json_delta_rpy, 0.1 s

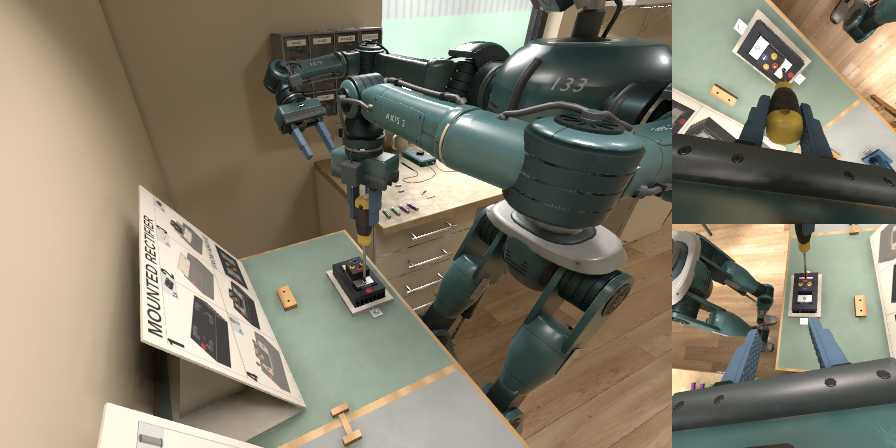R 406 -285 265, -19 70 -68, 97 26 -1, 54. L 409 -52 213, 0 0 -100, -47 89 0, 32. Base. Camera 647 416 528, -31 -79 -54, -92 39 -5

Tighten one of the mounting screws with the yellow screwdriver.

{"left": {"position": {"x": 0.7, "y": -0.5, "z": 0.0}, "rotation": {"roll": -0.1, "pitch": -0.1, "yaw": -10.9}, "grip": 0.01}}
